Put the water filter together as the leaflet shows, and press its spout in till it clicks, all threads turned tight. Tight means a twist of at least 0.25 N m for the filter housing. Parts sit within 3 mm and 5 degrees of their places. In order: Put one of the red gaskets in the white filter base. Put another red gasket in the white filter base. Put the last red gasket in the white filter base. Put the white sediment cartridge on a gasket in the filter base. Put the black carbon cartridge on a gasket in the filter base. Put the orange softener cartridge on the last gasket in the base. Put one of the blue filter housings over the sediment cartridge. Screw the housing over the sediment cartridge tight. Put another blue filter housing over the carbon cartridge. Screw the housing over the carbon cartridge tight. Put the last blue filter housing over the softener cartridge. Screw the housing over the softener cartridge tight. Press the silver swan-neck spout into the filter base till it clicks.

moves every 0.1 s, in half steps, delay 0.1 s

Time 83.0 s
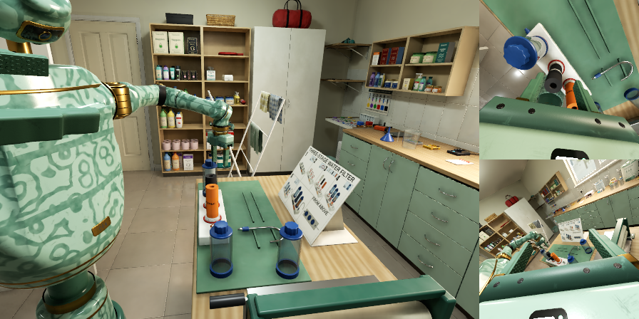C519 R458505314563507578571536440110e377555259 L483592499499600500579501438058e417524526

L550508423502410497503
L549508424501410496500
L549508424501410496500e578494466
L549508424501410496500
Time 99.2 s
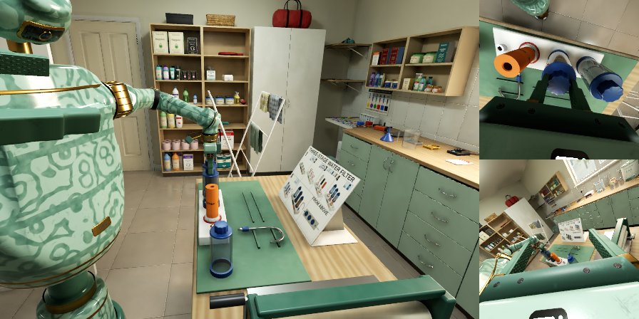C519 R458505314562507578571536440110e377555259 L472598495501600500496500600039e408529526

L498500499500606503500
L498500499500606503500
L498500499500604503500e497504500
L497500498499604504500
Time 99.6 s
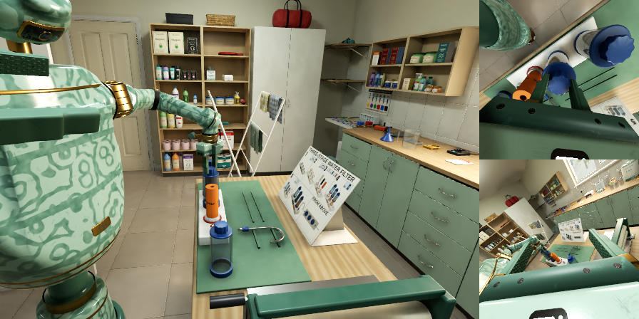C519 R458505314563507578571536440110e377555259 L472598495501600501569499573039e408529526

L497500498499604504500
L497500498499604504500e501508498
L497500498499604504500
L497500498499606504500
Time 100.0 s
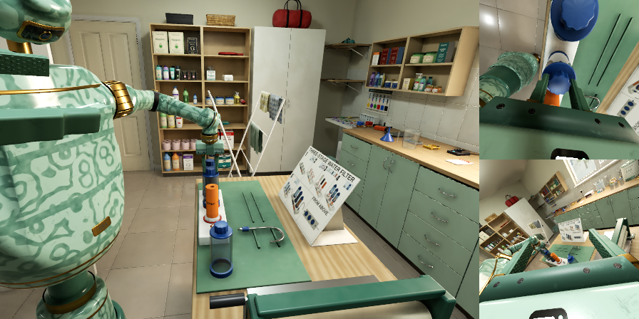C519 R458505314563507578571536440110e377555259 L472598495502600501600498503039e407531526

L497500498501606506500
L495500496501604506500e503504500
L495500496501598506500
L497500498501568506500
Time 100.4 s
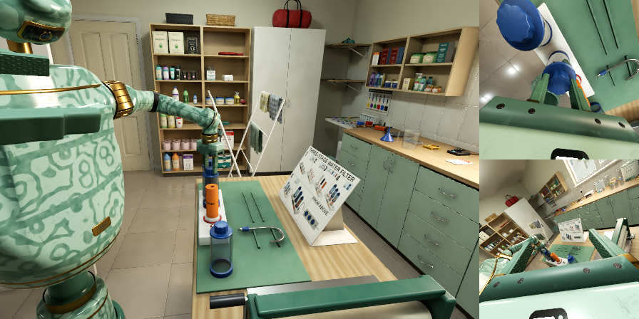C519 R459505314563507578571536440110e377555259 L473598495502600500573498431039e407531526

L495500496502534504500
hold
hold
hold
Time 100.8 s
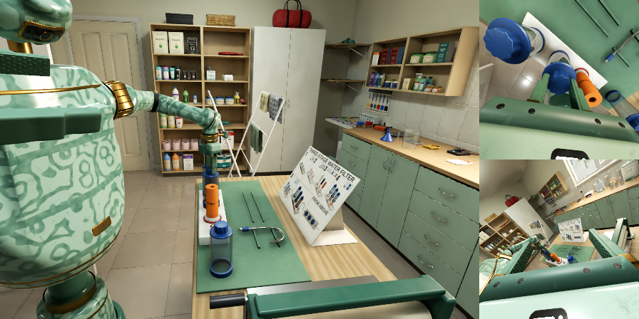C519 R459505314563507578571536440110e377555259 L473598495502600500554499416039e407531526

L498498499500500500500
hold
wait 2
L500500500500500500500
hold
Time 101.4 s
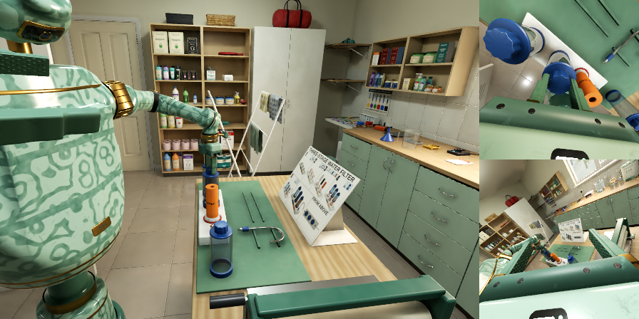C519 R458505314563507578571536440110e377555259 L473598495502600500554499416039e407531526

hold
hold
L496500499502454501513
L496500499502408501500
L497500498503390500500e504494501
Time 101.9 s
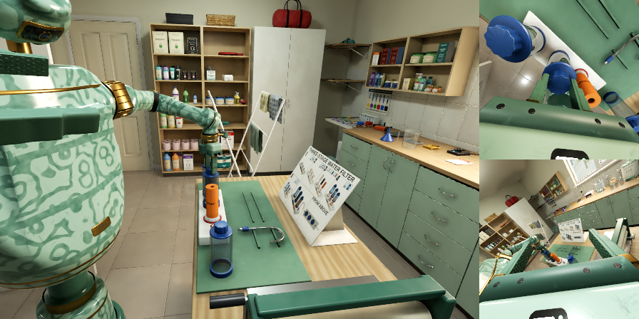C519 R458505314563507578571536440110e377555259 L472598495501600500572499431052e408530526

L500500500501390498500
L500498500501392498500
L500498500501392498500e503498500
L500500500501390498500
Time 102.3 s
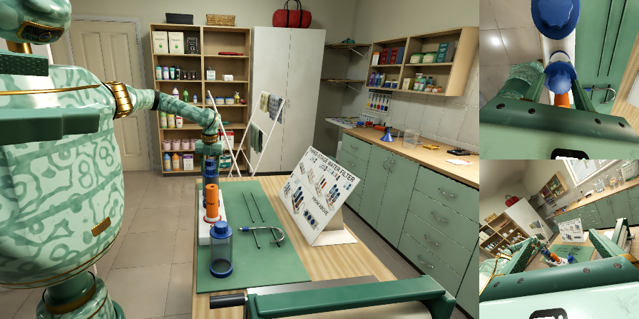C519 R458505314563507578571536440110e377555259 L472598494501600501600499495052e408529526

L499500502500390497500
L500500500500392497500e497498500
L500498500501392498500
L500498500501390498500
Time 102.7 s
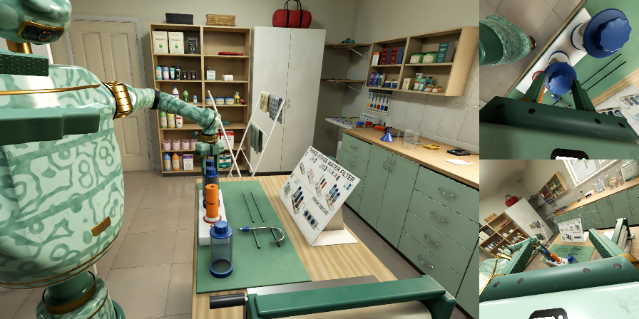C519 R458505314563507578571536440110e377555259 L472598494501600500571499570052e408529526

L498500499501390498500e500500500
L500500500501392498500
L500500500501392496500
L500500500501390496500
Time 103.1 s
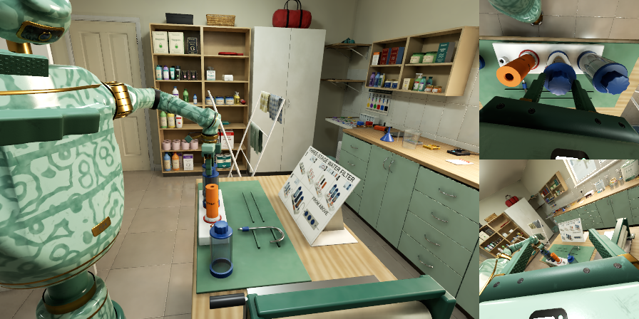C519 R458505314563507578571536440110e377555259 L472598494500600501497499600052e409528526

L499498502500390497500e498500499
L500498500500392497500
L500500500501398498500
L498500499500430500500
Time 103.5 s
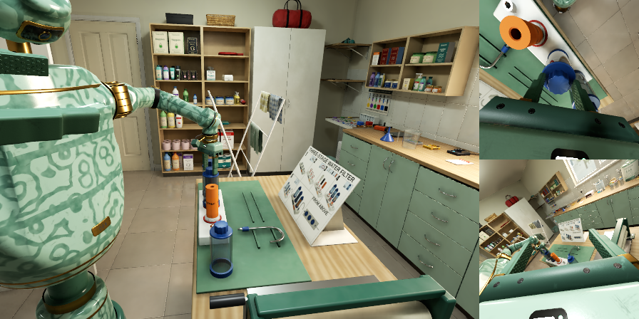C519 R458505314563507578571536440110e377555259 L472598495501600501424501565052e408527527

L498498499500474500482
L500498500500534500500e496508499
L499500502499584502500
L499500502499606502500
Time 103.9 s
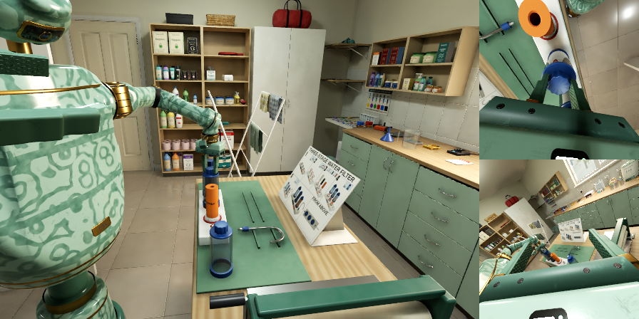C519 R459505314563507578571536440110e377555259 L472598494501600501413500549039e409527526

L499500502500608503500e498504499
L499500502500608503500
L500500500499608504500
L498500499499610504500e500504500
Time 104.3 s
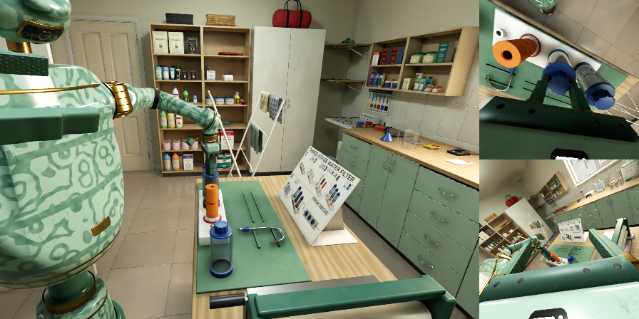C519 R458505314562507578571536440110e377555259 L472598494502600500474500597039e408528527

L498500499500610503500
L498500499500608503500
L498500499499608504500e501508498
L498500499499608504500
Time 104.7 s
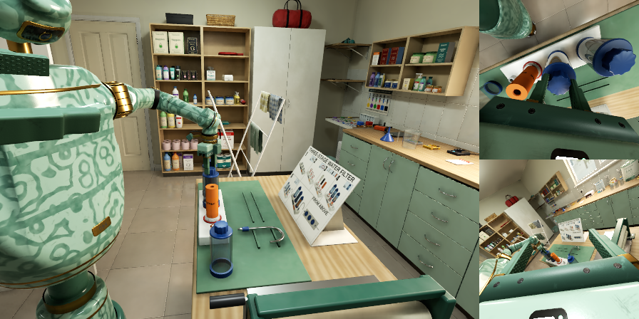C519 R458505314563507578571536440110e377555259 L472599495501600501562498579039e408529526

L498500496499608504500
L498500496499608504500
L498500496498608506500e500506500
L497502498498608506500
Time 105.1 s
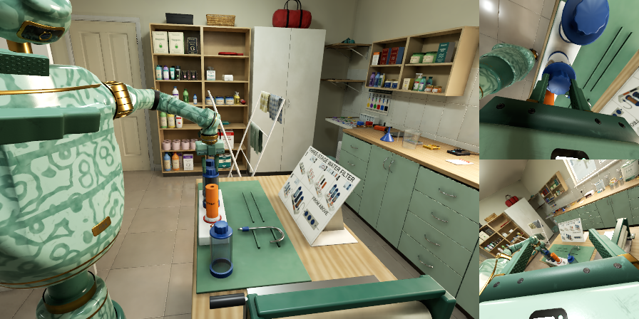C519 R458505315562507578571536440110e377555259 L472599495502600501600498509039e408530526

L497502498499608504500
L495502496501608506500e503502500
L495502496501610506500
L495502496501610506500
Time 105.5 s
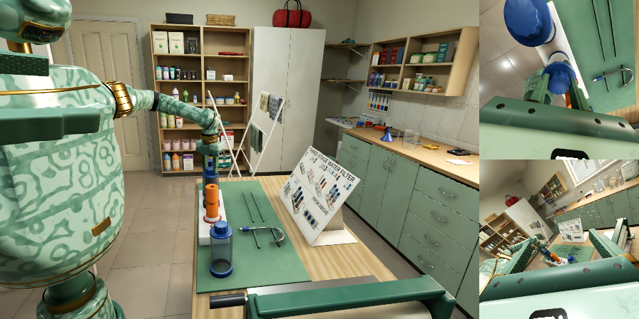C519 R458505314563507578571536440110e377555259 L473599495502600500581498441039e407531526

L495502496501608506500e506502499
L494502498502608507500
L494502498502602504490
L496502499503572502500
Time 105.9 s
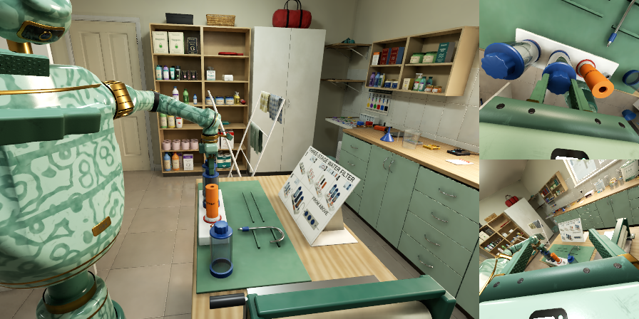C519 R459505314563507578571536440110e377555259 L473599495501600500502500400039e408531526

L496502499502540501500
L496500499502524501500
L496500499502522501500
L500500500500496500500
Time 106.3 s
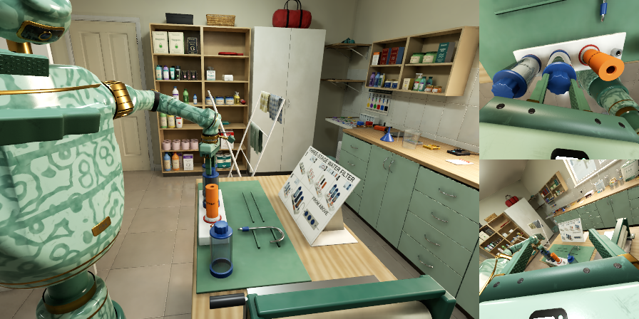C519 R459505314563507578571536440110e377555259 L473599495501600500475500403039e408531526

hold
hold
hold
hold
L497498500500500500500
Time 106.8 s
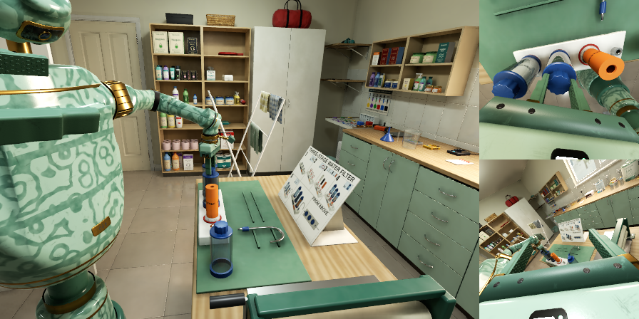C519 R458505314563507578571536440110e377555259 L473599495501600500475500403038e408530526

L497498500500506500500
hold
hold
L498498499500506500520
hold
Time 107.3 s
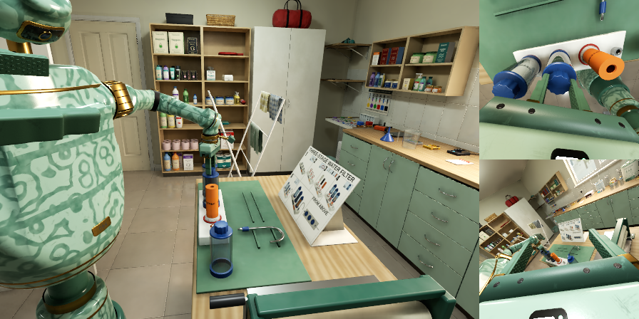C519 R458505314563507578571536440110e377555259 L473599495501600500474500403040e408530526

hold
L500500500
L502498501
L502480501
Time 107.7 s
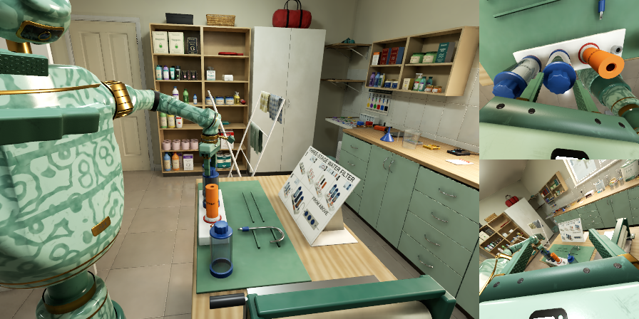C519 R458505314563507578571536440110e377555259 L473599494501600500472500404058e408530526

L500460500501498498500
L500456490500488500500
L502462477500476500500
L508482459500456500500
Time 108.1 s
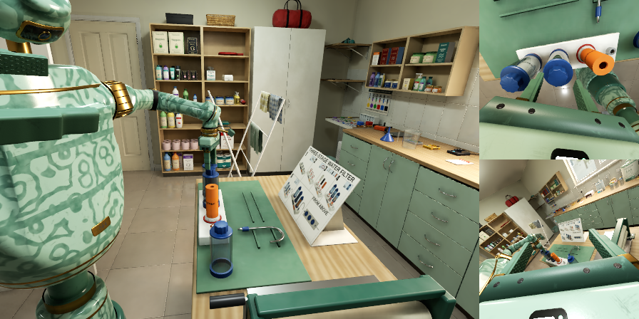C519 R458505314563507578571536440110e377555259 L473590492502600500481500402058e408529526

L511500446500436500500
L513508432500422500500
L512512427501414498500
L512512424500412497500
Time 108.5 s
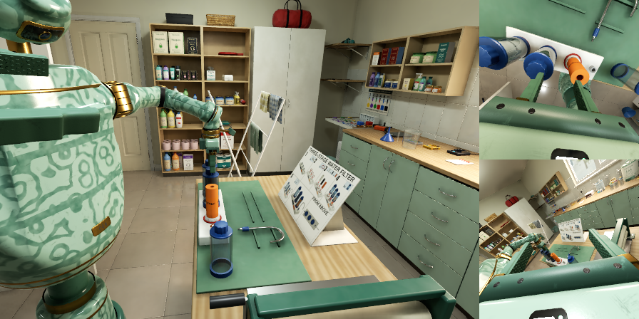C519 R458505314563507578571536440110e377555259 L475591480501600500527500404058e416526526

L513510422500412497503
L515510424500412497500e576484475
L513512425500410497500e577480467
L513512425500410497500e578480463
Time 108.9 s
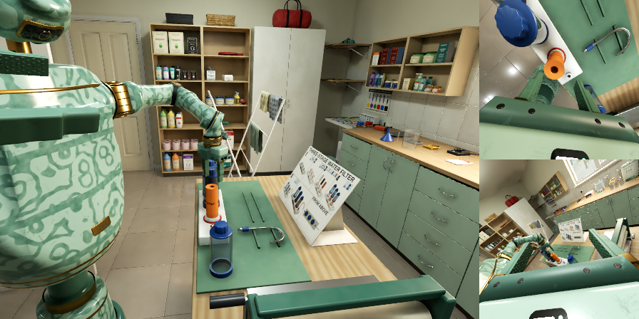C519 R458505314563507578571536440110e377555259 L478594463501600501581500441061e433523521

L513512425500412497500e578480456
L513510425498412496500
L513510425497412498500
L512510424497412498500
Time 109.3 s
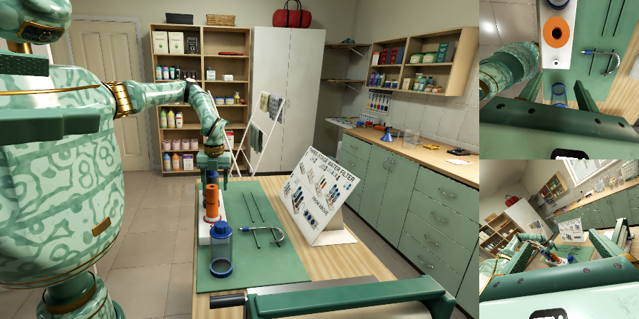C519 R459505314563507578571536440110e377555259 L480597447501600501600499504061e450519511

L513512422500410497500
L515512424500410497500
L515510424497412498503e553484429
L513510425497412498500
